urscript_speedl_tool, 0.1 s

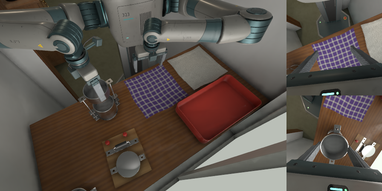R -219 513 344, 0 100 0, 65 0 -76, 101. L 7 596 543, -7 97 22, 96 0 29, 128. Base. Camera 1527, -3 86 52, 100 3 0

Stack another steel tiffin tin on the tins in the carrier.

speedl(in_tool([0.005, 0.006, 0.117, 0.00, 0.00, 0.00]), a=5) # right
rq_move(74) # right
speedl(in_tool([0.000, 0.000, 0.000, 0.00, 0.00, 0.00]), a=5) # left
rq_move(0) # left
set_base([0.000, 0.000, 0.00])
